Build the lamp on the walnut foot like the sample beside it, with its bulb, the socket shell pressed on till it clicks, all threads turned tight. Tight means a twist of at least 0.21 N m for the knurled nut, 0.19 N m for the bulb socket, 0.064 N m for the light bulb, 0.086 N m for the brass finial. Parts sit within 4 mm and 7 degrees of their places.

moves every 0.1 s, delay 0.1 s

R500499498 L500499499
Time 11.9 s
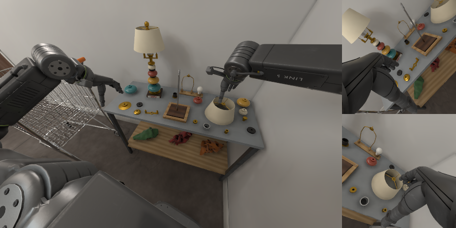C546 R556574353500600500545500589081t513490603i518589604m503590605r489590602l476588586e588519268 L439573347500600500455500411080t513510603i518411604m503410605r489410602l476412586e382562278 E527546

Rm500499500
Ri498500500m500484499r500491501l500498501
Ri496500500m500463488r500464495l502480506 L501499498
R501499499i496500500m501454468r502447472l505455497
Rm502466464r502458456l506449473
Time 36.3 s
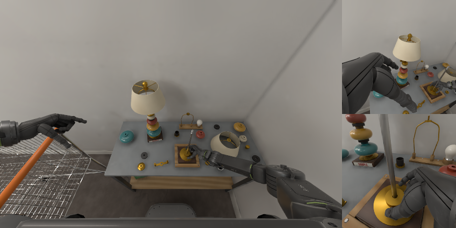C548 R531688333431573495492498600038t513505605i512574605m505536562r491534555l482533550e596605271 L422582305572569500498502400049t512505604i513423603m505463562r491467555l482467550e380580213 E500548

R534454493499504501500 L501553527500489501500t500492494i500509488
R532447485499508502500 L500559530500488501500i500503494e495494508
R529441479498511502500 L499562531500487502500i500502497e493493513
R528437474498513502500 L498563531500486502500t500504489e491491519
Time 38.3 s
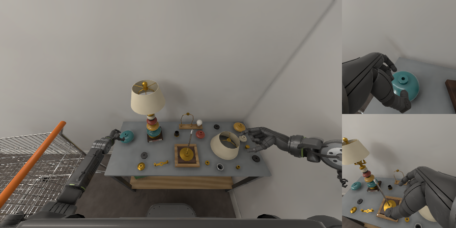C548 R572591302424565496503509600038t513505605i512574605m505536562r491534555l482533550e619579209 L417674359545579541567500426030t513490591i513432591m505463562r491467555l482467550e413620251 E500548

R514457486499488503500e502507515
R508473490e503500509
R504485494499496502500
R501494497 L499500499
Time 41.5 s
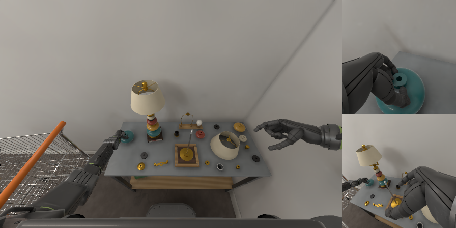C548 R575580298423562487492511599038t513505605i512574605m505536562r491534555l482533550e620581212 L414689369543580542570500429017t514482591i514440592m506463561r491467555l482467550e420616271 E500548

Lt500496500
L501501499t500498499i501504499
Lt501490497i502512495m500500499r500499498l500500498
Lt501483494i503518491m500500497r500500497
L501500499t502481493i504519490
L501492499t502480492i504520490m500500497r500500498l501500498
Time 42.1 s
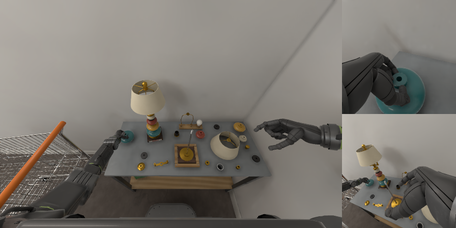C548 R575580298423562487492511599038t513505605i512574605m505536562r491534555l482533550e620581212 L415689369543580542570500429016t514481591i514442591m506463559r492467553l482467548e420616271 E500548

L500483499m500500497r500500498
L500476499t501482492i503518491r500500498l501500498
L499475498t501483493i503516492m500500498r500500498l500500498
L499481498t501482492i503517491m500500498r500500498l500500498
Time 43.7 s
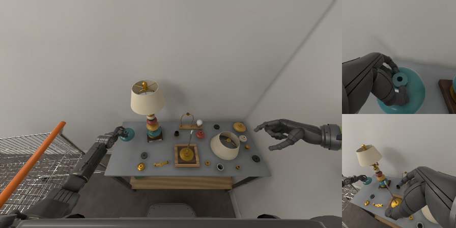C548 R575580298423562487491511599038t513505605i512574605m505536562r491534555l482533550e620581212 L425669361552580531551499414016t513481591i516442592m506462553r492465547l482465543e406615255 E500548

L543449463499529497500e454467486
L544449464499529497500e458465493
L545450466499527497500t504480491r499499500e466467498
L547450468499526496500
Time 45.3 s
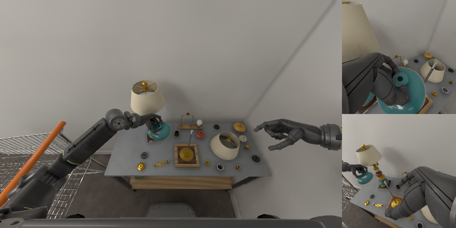C548 R575580298423562487492511599038t513505605i512574605m505536562r491534555l482533550e620581212 L495611332565571473465496406016t515481591i516442592m506462553r491464547l482465543e402603273 E500548

L571471498503508504500
L571475500504507506500
L569478501505506506500
L564482501506505506500
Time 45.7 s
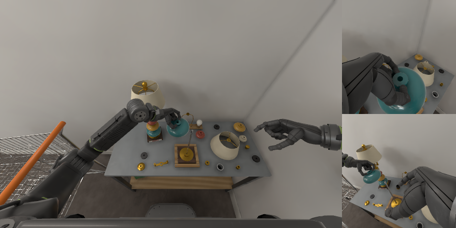C548 R575580298423562487492511599038t513505605i512574605m505536562r491534555l482533550e620581212 L514605332559575470458497409016t515481591i516442592m506462553r491464547l482465543e420603287 E500548

L550493500505503505500
L534504500503502504500
L517508499502501502500
hold
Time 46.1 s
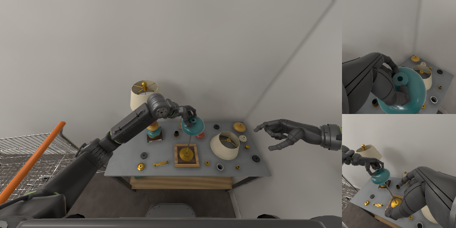C548 R575580298423562487492511599038t513505605i512574605m505536562r491534555l482533550e619581212 L528605333554579471455498410016t515481591i516442592m506462553r491464547l482465543e431602293 E500548

hold
hold
L499500499
hold
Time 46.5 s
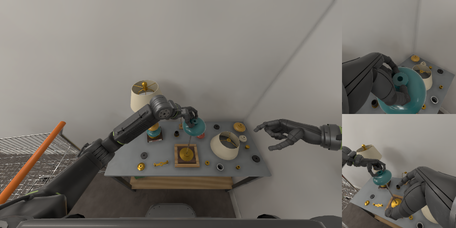C548 R575580298423562487492511599038t513505605i512574605m505536562r491534555l482533550e620581212 L528605333554579472455498410016t515481591i516442592m506462553r491464547l482465543e432602293 E500548

Lt503479490
hold
L498500499500500501500
L497503500501500503500
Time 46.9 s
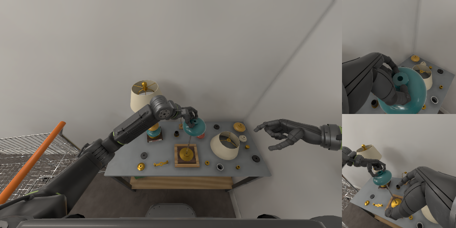C548 R575580298423562487492511599038t513505605i512574605m505536562r491534555l482533550e619581212 L528605333554579472455498410016t516481591i516442592m506462553r491464547l482465543e432602293 E500548

L497506500502500504500
L498508500
L498510499
L498510499
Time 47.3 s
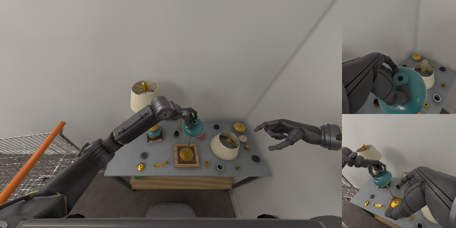C548 R575580298423562487492511599038t513505605i512574605m505536562r491534555l482533550e619581212 L528608333551581473455498410016t517481591i516442592m506462553r491464547l482465543e432602293 E500548

L498509499
hold
hold
hold
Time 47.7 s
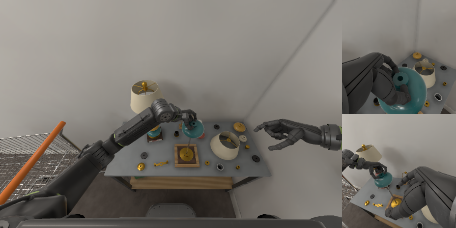C548 R575580298423562487492511599038t513505605i512574605m505536562r491534555l482533550e619581212 L527611333551582473456498410016t517481591i516442592m506462553r491464547l482465543e432603292 E500548

hold
L499514499
L499531499
L499547499
L499555499
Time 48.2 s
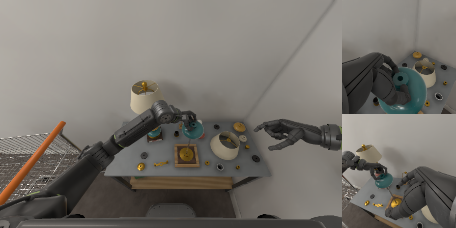C548 R575580298423562487492511599038t513505605i512574605m505536562r491534555l482533550e619581212 L528616333551582473455498411016t517481591i516442592m506462553r491464547l482465543e431606289 E500548

L499558498
L499560498
L499561499
L499561499
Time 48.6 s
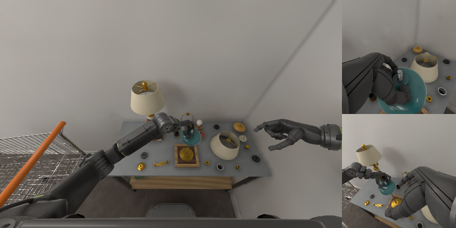C548 R575580298423562487492511599038t513505605i512574605m505536562r491534555l482533550e620581212 L528634333551581473455498411016t517481591i516442592m506462553r491464547l482465543e432611283 E500548

L499561499e507511488
L499560499e509509490
L499560499e511508492
L499560499e514507494
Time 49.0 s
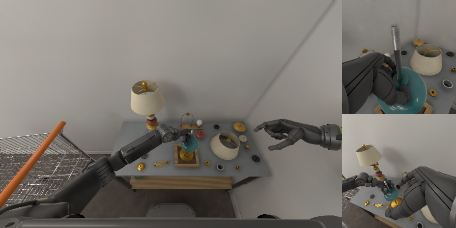C548 R575580298423562487492511599038t513505605i512574605m505536562r491534555l482533550e620581212 L528654333551581473455498411016t517481591i516442592m506462553r491464547l482465543e434615280 E500548

L500558499
L499554499
L499544499
L499533499
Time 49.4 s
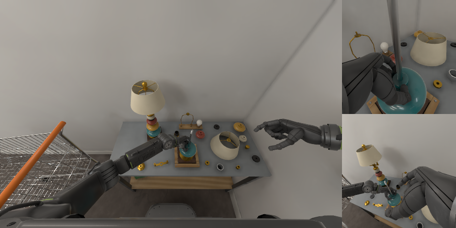C548 R575580298423562487492511599038t513505605i512574605m505536562r491534555l482533550e620581212 L528672333551581473455498411016t517481591i516442592m506462553r491464547l482465543e440616279 E500548

L499519499
L499509499t500484494i501515493
Lt500494498i500506498
Lt500501500i500499500
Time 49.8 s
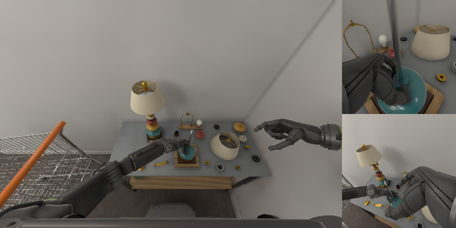C548 R575580298423562487492511599038t513505605i512574605m505536562r491534555l482533550e619581212 L528679333551581473455498410016t517481592i516442592m506462553r491464547l482465543e442617279 E500548

Lt500502500
Lt500502500i500498500
Lt500503500i500498500
Lt499506500i499494500m500500501r500501501l500500501
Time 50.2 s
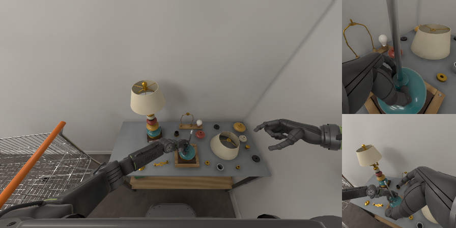C548 R575580298423562487492511599038t513505605i512574605m505536562r491534555l482533550e620581212 L528679333551582473455498410020t516484592i516440592m506462553r491464547l482465543e442617279 E500548

Lt497508499i498491499m500501505r500501504
Lt497505499m500502506r500501503l501502504
Lt498502499i498495499m500501506r500501506l501503504
Lt499500500i498499500m500500504l501501504
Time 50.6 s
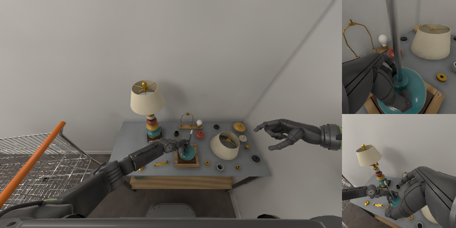C548 R575580298423562487492511599038t513505605i512574605m505536562r491534555l482533550e619581212 L528679333551582473455498410030t514491591i514432591m506464558r491465551l482466545e442617279 E500548

Li499500500m500500503l500500503
Lt499499500r500500502
Li500501500l500500502
Lt500496500i501505499r501500500l501500500
Lt500493500i501508499m500500498r500500497l501500498
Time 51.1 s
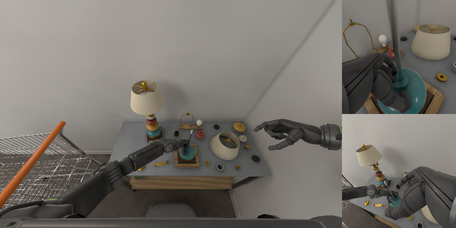C548 R575580298423562487492511599038t513505605i512574605m505536562r491534555l482533550e620581212 L528679333551582473455498410030t513490591i513431591m506464562r491466555l482467550e442617279 E500548

Lt500493499m500500497
L498497500t499503500i499496501m500500501r500500501l500500501
L491486504t499506500r500500502
L483474508
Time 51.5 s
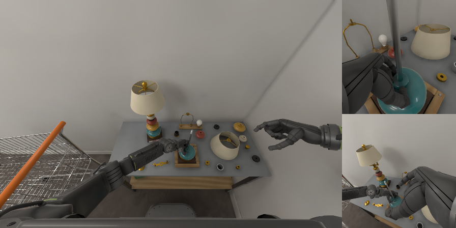C548 R575580298423562487492511599038t513505605i512574605m505536562r491534555l482533550e619581212 L527678334551582473455498411027t513488591i513433591m506464562r492466555l482467549e441616279 E500548

L479467510t500502500r500500501
L479469509
L485478506
hold
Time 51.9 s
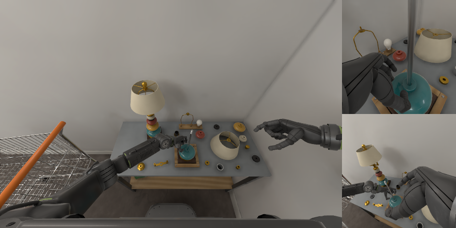C548 R575580298423562487491511599038t513505605i512574605m505536562r491534555l482533550e620581212 L522670336551582473456498410030t513490591i513432592m506464562r492466556l482467550e434615280 E500548

hold
L499498499
hold
hold
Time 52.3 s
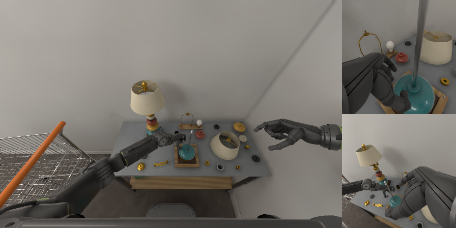C548 R575580298423562487492511599038t513505605i512574605m505536562r491534555l482533550e619581212 L521668337551582473455498410030t513490591i513432592m506464562r492466556l482467550e433614280 E500548

hold
Lt501501503i500497504
Lt502506509i499491510
Lt501513512i499485512
Lt499517509i501487508
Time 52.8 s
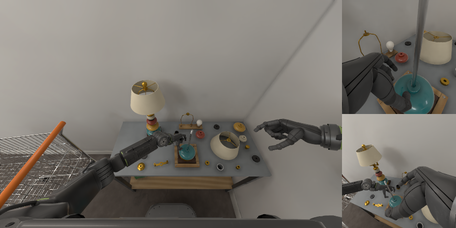C548 R575580298423562487492511599038t513505605i512574605m505536562r491534555l482533550e620581212 L521668337551582473455498410047t514500602i511417604m506464562r492466556l482467550e433614280 E500548

Lt499514503i501491501
Lt499507500
hold
hold
